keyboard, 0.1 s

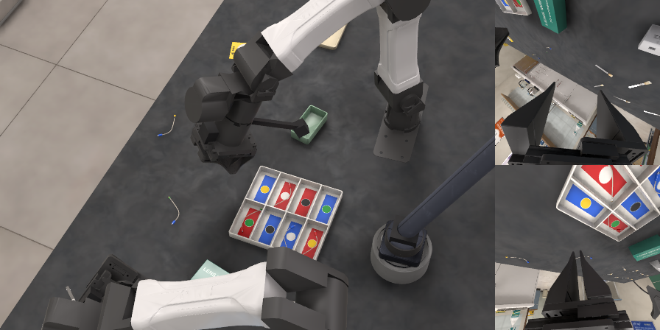R -80 1215 832, -37 91 -15, 38 0 -93, 9. L -224 1170 544, -19 69 70, -61 48 -63, 75. Camera 1282, -4 82 57, 100 4 0

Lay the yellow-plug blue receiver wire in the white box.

R> a21 w18 e1
